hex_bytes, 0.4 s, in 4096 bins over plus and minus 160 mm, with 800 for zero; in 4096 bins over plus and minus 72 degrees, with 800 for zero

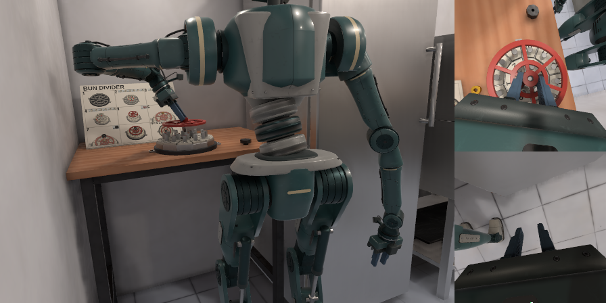R 548 688 1036, -7 97 23, 96 0 27, 30. L -182 126 1202, 53 85 -1, -2 1 -100, 29. Base. Camera 1131, -1 22 98, 100 4 0

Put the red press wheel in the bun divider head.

800800800800800800B9973980793E800800800C91800800800
